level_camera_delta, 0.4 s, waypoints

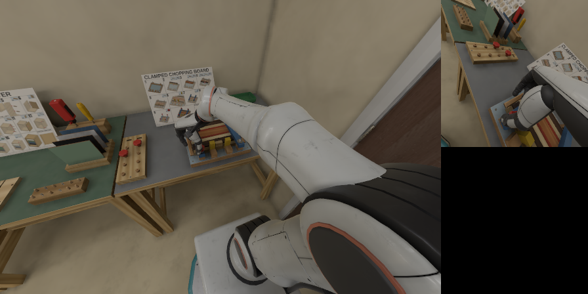R -135 485 460, 0 100 1, -81 0 58, 40, tips 26 20 178, 22 101 178, 9 62 105, -14 57 94, -30 56 84. Base. Head -19 47. Camera 595, 0 73 68, 100 0 0

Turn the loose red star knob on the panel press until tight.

R501500537501492501481t497518498i500500500m500500500r500501499l500500499 B500500500
